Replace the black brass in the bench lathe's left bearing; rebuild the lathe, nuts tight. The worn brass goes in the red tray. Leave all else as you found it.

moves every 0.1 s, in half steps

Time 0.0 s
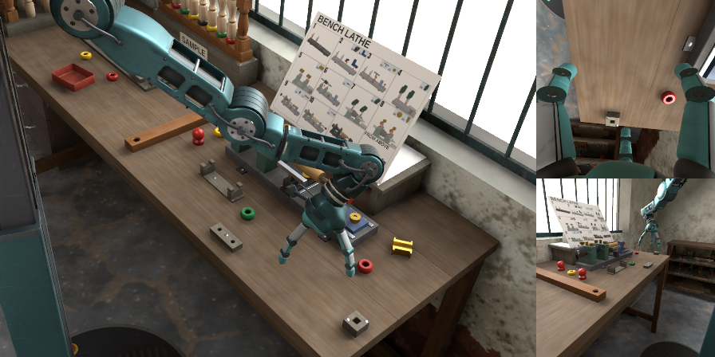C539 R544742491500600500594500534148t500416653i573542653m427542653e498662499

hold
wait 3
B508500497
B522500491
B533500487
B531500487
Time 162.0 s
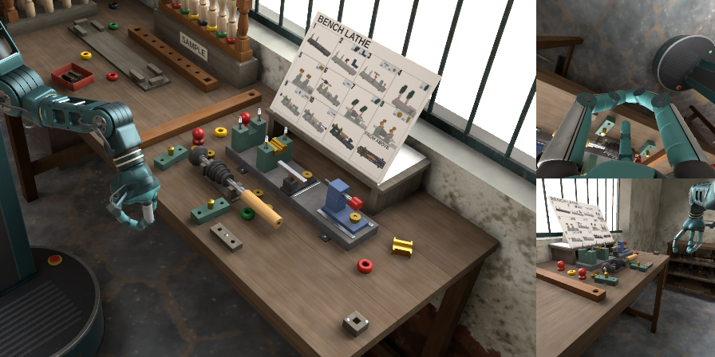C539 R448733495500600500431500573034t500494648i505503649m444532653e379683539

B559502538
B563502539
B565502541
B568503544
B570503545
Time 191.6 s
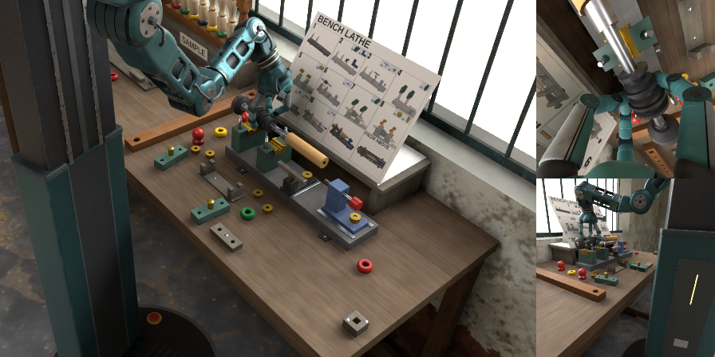C539 R516731604501600500405501531028t500499647i548528653m492504650e468684552

hold
hold
hold
hold
hold
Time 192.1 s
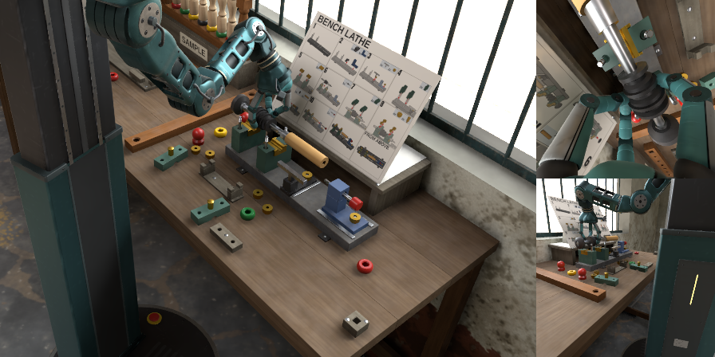C539 R516731604501600500405501531028t500499647i548528653m492504650e468684552

hold
R497490497
hold
hold
hold
R497504497499502504500
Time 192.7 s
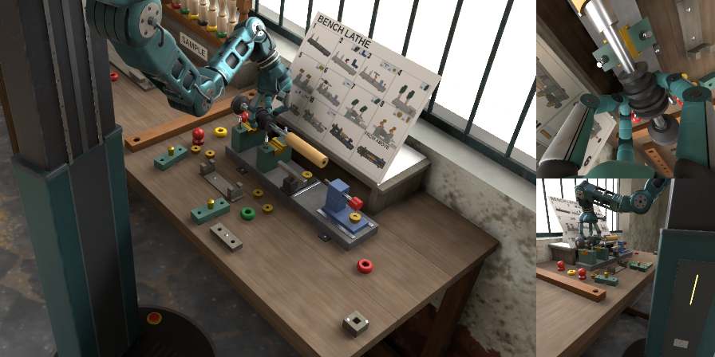C539 R515731604501600500405501531028t500499647i548528653m492504650e468684552

R495514497501502504500
R497508497
R497496497
R498492499499500502500
R498492499
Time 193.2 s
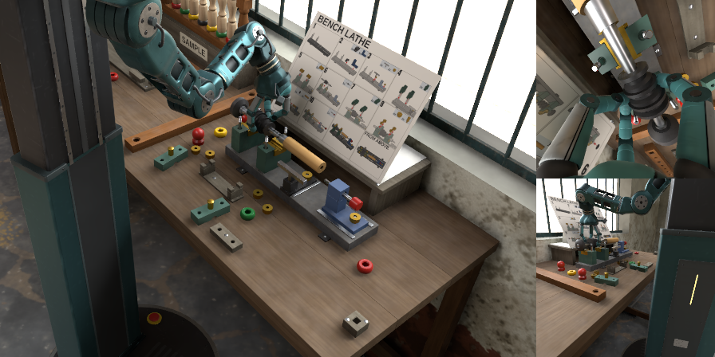C539 R515734604499600501405499532028t500499647i548528653m492504650e468685551

hold
R499492498
R499496498
R499500498
R498502499
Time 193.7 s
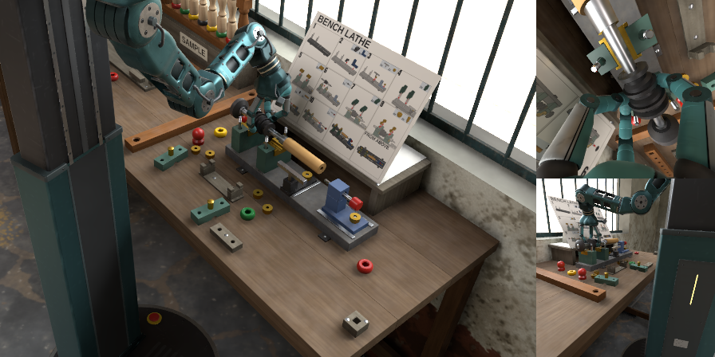C539 R515735604499600500405499532028t500499647i548528653m492504650e468685551

R498504499
R498504499
R497506497
R497506497
R495510497
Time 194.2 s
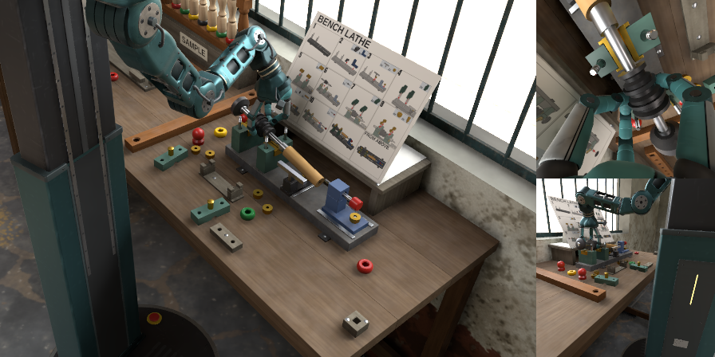C539 R515737604499600501405499532027t500498647i548528653m493504650e468685551

R496512499
R494514500
R494518500
R501494502
hold
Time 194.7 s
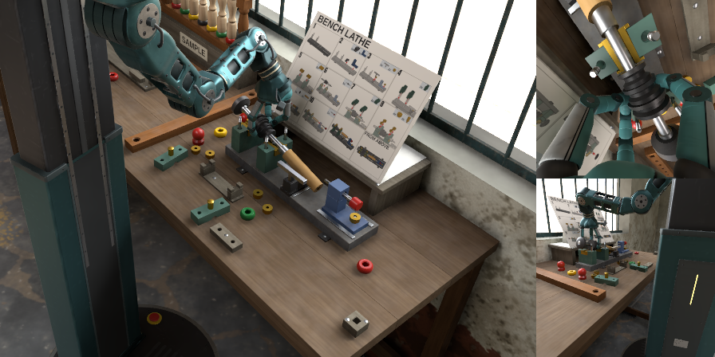C539 R516738604498600500405498532027t500499647i548528653m493504650e469684552

hold
R498494501500500500500
hold
hold
hold
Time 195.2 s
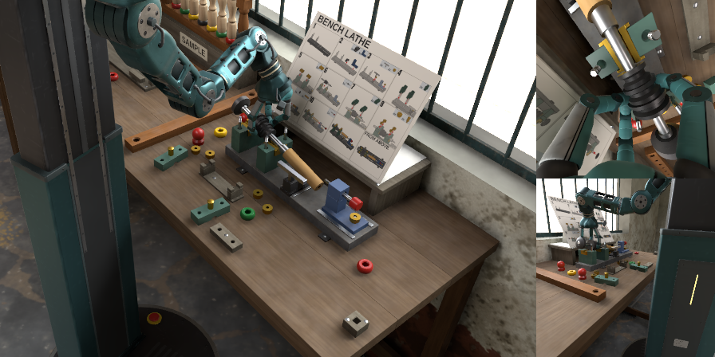C539 R516737604498600501405498532027t500499647i548528653m493504650e468685551

R498492501
R500486500
R499482498
R499480498
R499482498
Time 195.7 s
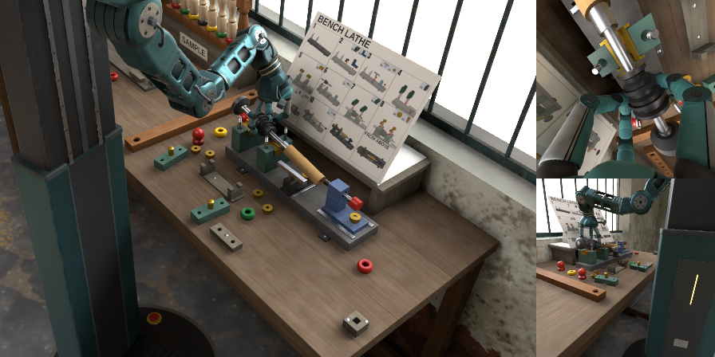C539 R516736604498600501405498532027t500499647i548528653m493504650e468685551

R499490498
R499498498
R499502498
R499502498
R499504498
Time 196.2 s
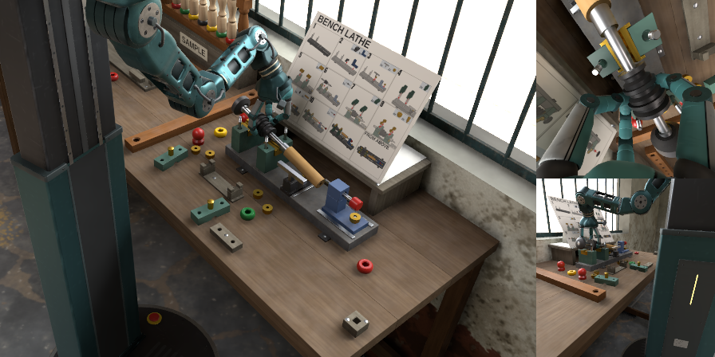C539 R516737604499600501405498532027t500499647i548528653m493504650e468685551

R498504499
R498506499
R498510499
R498514501
R498518501
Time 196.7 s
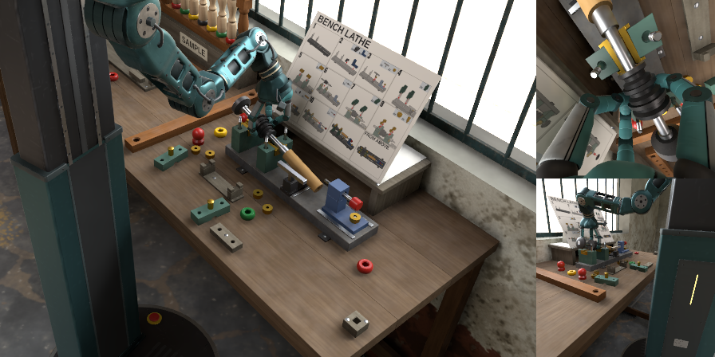C539 R516738604498600501405498532027t500499647i548528653m493504650e469684552

R501494502
R500492500
hold
hold
hold
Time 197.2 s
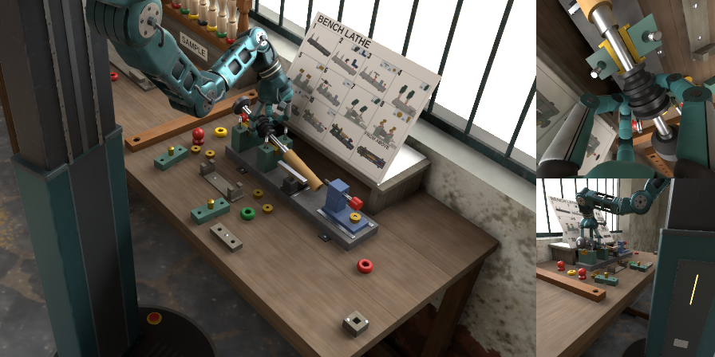C539 R516738604498600500405498532027t500499647i548528653m493504650e469685551

hold
hold
R498490501
R496484501
R496480501
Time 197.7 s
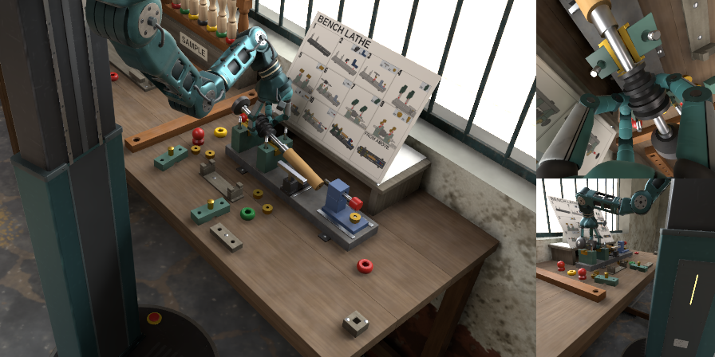C539 R516737604498600501405498532027t500499647i548528653m493504650e468685551

R498480501
R498484501
hold
R498496501
R500500500
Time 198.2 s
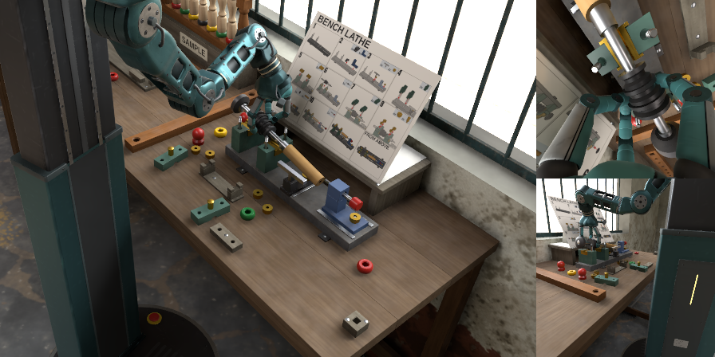C539 R515736604499600501405498532027t500499647i548528653m493504650e468684552

R499502498
R499504498
R498504499
R498506499
R498512499
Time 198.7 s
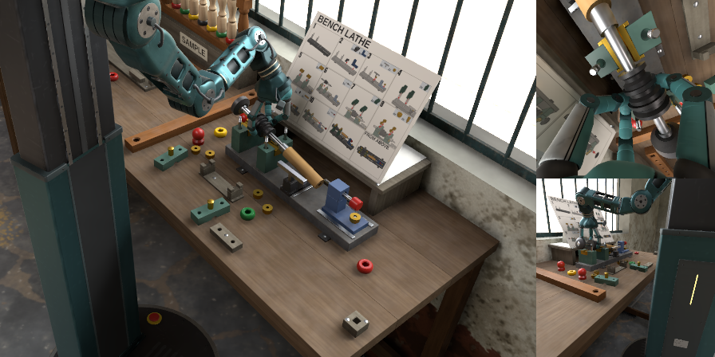C539 R516737604499600501405499532027t500499647i548528653m493504650e468684552

R500516500
R501494502
hold
R499494502
hold
